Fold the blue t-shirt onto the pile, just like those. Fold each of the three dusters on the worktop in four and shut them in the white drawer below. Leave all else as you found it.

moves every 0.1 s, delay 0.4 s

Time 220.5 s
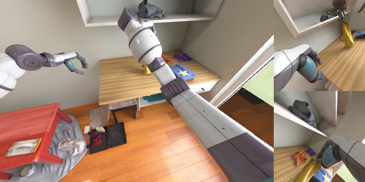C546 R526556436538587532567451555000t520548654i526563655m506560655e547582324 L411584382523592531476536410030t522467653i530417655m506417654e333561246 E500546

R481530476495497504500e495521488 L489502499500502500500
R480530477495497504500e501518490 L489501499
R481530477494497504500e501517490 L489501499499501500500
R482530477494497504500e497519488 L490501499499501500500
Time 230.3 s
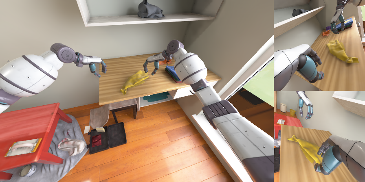C546 R529608410486599498414489551036t522530653i529586654m506586655e599598305 L435599393510598514443517420030t522467653i530417655m506417654e350576275 E500546

R491500501501498503500t500494500i500506500m500506499 L525500513498499499500t500507500i500493500m500493500
R488502502501498504500m500505500 L535502518t500509500i500492500m500492500e523506529
R489503503501497504500 L536503520498499499500t500506500e525505530
R487502502501497504500 L538502520498499499500e528506531
R486501502502497505500 L539503520498499499500m500499500e530506530
R485503502502496506500 L539505521498499499500
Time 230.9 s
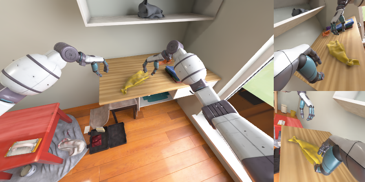C546 R527608410485599498414488549043t522527653i529590654m506590654e599599305 L439599396510599513444517419037t521470653i530414655m506413654e354577280 E500546

R487504502502496506500 L539506521498499499500
R487506502501496506500 L538508520498499499500
R487506502501496506500 L537509519498499498500
R488506501502496506500 L533509518498499498500
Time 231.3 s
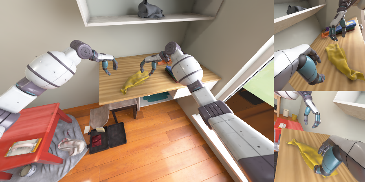C546 R521609411479598499413482545047t522524653i529592654m506592654e595601306 L455601404512599510445514418048t521476653i530408655m506408654e365580292 E500546

R490507501502496506500 L530512516497499499500
R491508501502496506500 L527513514497499499500
R493508502502496506500 L524514512498499498500
R495509501502496506500 L519515511498498498500
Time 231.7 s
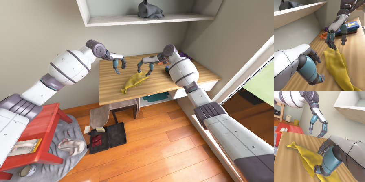C546 R515611412470596499412473539047t522524653i529592654m506592654e590603306 L471604412514599506446512417048t521476653i530408655m506408654e379582303 E500546

R495509500502496506500 L516515509498498499500
R497510500501496506500 L512515506498499499500e511502506
R499511500501497505500 L508515504498499499500
R500513500 L503517503498499499500
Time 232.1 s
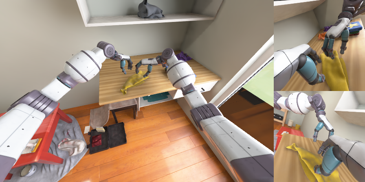C546 R511614413462593500413465533047t522524653i529592654m506592654e586606305 L482609418516599501447509415048t521476653i530408655m506408654e390584309 E500546

R500514500 L502518501
R500515500 L500521500499500499500
R500516500 L500525500
R500516500 L500526500
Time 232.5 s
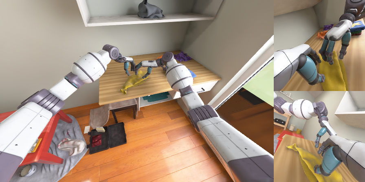C546 R510618413455589500414457528047t522524653i529592654m506592654e584608305 L487615421517598498449507414048t521476653i530408655m506408654e396586312 E500546

R500514500 L500523500
R500509500500499500500 L500514500
hold
hold
